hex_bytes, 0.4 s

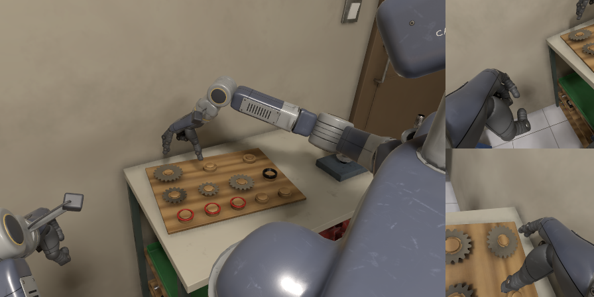R -100 511 839, 1 100 0, -94 1 35, 96, tips 15 -9 124, 24 103 125, 7 102 125, -10 40 66, -21 39 60. L -286 492 446, 21 94 26, 54 11 -84, 11, tips 17 -28 107, 18 -65 108, 6 -44 74, -10 -40 66, -21 -39 60. Base. Camera 1405, 2 51 86, 100 -4 0

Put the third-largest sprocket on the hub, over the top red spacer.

8D39E29DB80B7FC7AE0008008008008008008008008008008008008008008008007F78037FF800800800E18800800800800800800800800800800800800800800800800800800
